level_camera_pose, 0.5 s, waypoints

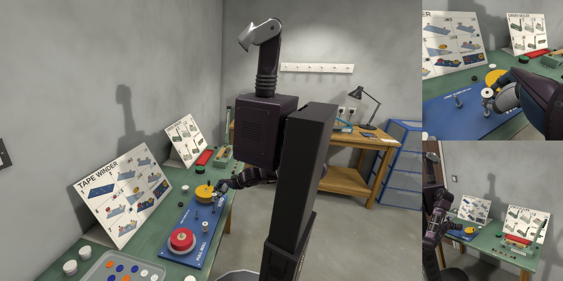R 25 584 757, -58 76 -29, -45 0 89, 6, tips 16 25 104, 16 49 106, 6 38 53, -8 35 47, -18 35 43. Base. Camera 686, 0 38 93, 100 -1 0
R506646439442576471455500589006t500500500i500500500m500500500r500500500l500500500 B500500500

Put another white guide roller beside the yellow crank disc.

R506647437442576469453500588000t502516495i500484494r500499501
